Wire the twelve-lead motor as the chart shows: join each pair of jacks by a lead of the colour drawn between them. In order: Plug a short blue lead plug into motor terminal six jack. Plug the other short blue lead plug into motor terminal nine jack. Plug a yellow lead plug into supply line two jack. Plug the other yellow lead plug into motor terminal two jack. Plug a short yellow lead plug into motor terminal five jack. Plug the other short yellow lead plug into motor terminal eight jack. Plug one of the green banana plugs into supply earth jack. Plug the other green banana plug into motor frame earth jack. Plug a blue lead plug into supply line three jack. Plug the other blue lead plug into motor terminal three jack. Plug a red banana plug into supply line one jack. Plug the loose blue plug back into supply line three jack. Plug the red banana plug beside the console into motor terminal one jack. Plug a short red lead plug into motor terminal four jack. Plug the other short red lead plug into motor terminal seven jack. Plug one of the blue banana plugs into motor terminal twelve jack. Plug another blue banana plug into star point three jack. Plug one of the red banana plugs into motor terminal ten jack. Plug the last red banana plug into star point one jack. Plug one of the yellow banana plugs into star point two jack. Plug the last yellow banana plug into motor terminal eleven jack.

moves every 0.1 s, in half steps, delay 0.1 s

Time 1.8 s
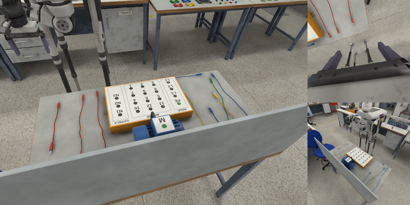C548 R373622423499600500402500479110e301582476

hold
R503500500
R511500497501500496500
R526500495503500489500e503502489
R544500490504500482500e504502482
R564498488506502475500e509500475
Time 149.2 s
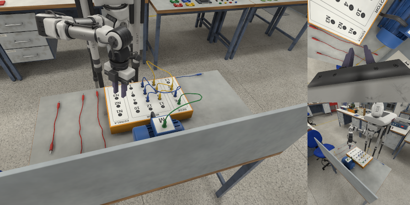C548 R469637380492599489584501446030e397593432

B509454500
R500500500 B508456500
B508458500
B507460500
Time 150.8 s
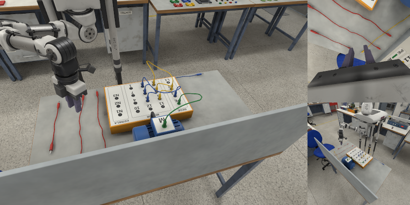C548 R432637361492599489584501446030e358593411

R513516482494494503500
R529532463489488506500
R544550445480476511500
R547556437472468514500e537510469
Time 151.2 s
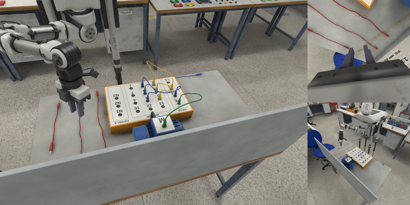C548 R436641356490598484587501451030e360594409

R547556437463462514500e530510476
R544552440459458512500e520514483
R544550442457456511500e510522487
R543548444456456507500e501524493
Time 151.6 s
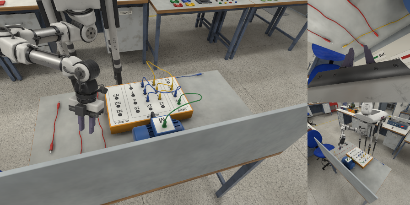C548 R445652344489590458597501476030e367597404

R542546445456456504500
R540548444456456501500
R540552441456458498500
R543558441458460494500
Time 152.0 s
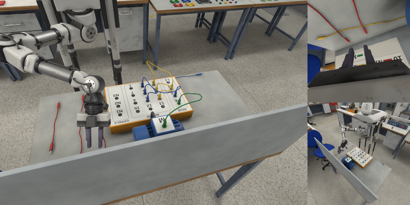C548 R453662332503574433600501506030e367603402

R539566445463464494500
R530570454470470493500
R519566470482482496500
R509554483492492497500
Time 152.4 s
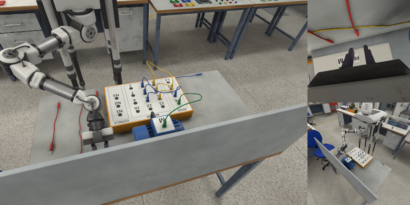C548 R461675322523557421596500528030e365617401

R504530493
R500512497499498499500
hold
hold
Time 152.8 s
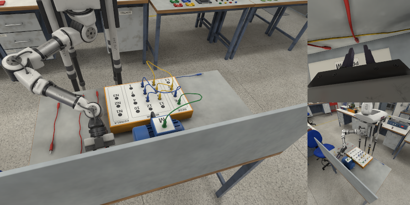C548 R461681321526555420595500531030e366624401

hold
R503516492500502500494
R504530484
R504538482
R503532486
